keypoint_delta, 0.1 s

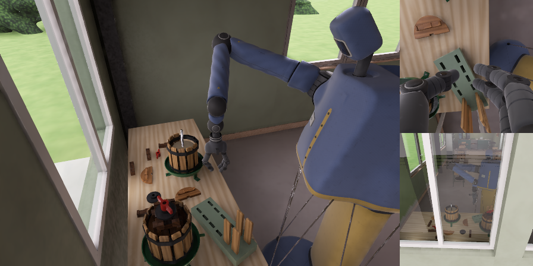R 59 802 916, 1 100 0, 99 -1 10, 25, tips 0 -24 176, 15 23 178, -15 23 178. Base. Camera 1095, -2 54 84, 100 4 0

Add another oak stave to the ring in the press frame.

R522507450497500496504500507t500500500i500500500m500499500 B500500500
